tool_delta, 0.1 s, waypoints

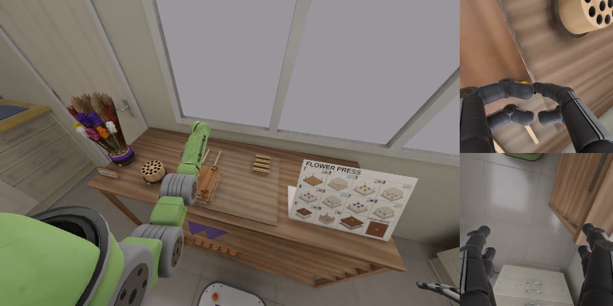R 585 598 -24, 0 100 0, 3 0 100, 126, tips 18 -74 147, 18 74 147, -18 74 147, -18 -74 147. L -239 648 600, -41 91 10, -72 -39 58, 0, tips 1 1 147, 18 -11 108, -18 -11 108, -18 11 109. Base. Camera 752, 0 70 72, 100 0 0

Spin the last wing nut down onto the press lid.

R499499500500500498500i500500500m500500500r500500500 L487490494500501500500t499501500i500499501m500500501r500500500 B500500500
